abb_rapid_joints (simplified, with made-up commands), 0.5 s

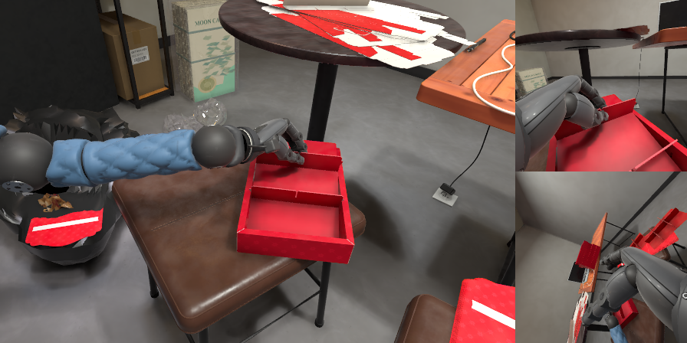R joints 82 2 -58 133 3 -83 153, 532 135 931, 24 96 14, 94 -19 -28, 96, tips 17 -13 122, 29 106 124, 6 107 125, -18 107 121. L joints 47 31 11 71 -28 -53 96, 709 687 562, 60 31 -74, 6 -94 -35, 0, tips 17 -41 123, 24 -55 124, 6 -52 125, -13 -49 121. Torso joints 45. Camera 768 115 975, -19 75 -63, 96 28 4
T_ROB_R: MoveAbsJ [81.6,1.8,-57.7,133.0,2.7,-82.8,153.4], v10, fine, tool0;
T_ROB_R: g_MoveTo 96.0;
T_ROB_R: Set_thumb [16.8,-12.7,121.9];
T_ROB_R: Set_index [29.1,105.9,123.5];
T_ROB_R: Set_middle [5.6,107.0,124.6];
T_ROB_R: Set_ring [-18.0,106.8,121.1];
T_ROB_L: MoveAbsJ [46.9,30.9,11.0,70.8,-28.2,-52.6,95.7], v10, fine, tool0;
T_ROB_L: g_MoveTo 0.0;
T_ROB_L: Set_thumb [16.8,-40.9,123.2];
T_ROB_L: Set_index [24.2,-55.1,124.4];
T_ROB_L: Set_middle [5.6,-52.1,124.6];
T_ROB_L: Set_ring [-12.8,-49.1,120.9];
Set_torso [44.6];

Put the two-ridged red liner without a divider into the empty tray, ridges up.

T_ROB_L: MoveAbsJ [46.2,29.4,10.0,68.8,-34.8,-50.0,100.4], v40, fine, tool0;
T_ROB_L: Set_thumb [18.8,-59.0,116.0];
T_ROB_L: Set_index [23.2,-43.7,119.7];
T_ROB_L: Set_middle [5.6,-47.1,122.1];
T_ROB_L: Set_ring [-12.8,-46.7,119.7];
